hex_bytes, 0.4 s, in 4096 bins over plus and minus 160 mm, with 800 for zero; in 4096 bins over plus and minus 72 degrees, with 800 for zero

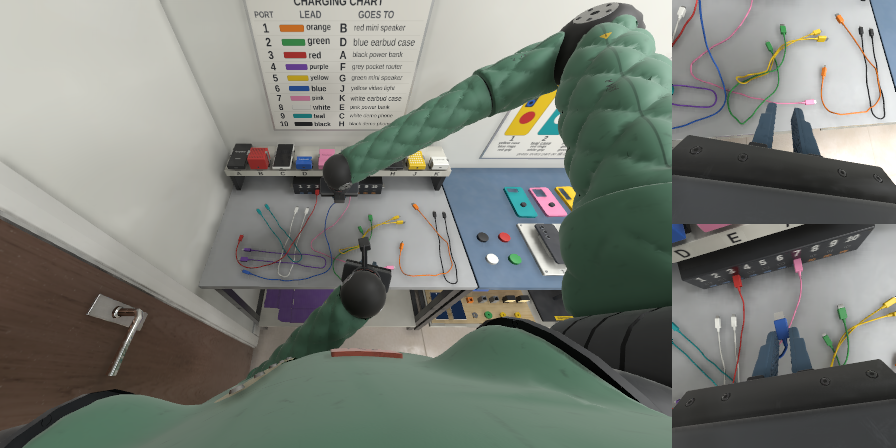R 10 598 537, 0 91 42, 100 0 0, 15. L 90 604 288, 18 74 65, 97 -1 -26, 21. Base. Head -9 54. Camera 1549, 0 82 58, 100 0 0

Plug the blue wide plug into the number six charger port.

938897C7F80082C802FFF800800800800800800CF1800800800800800
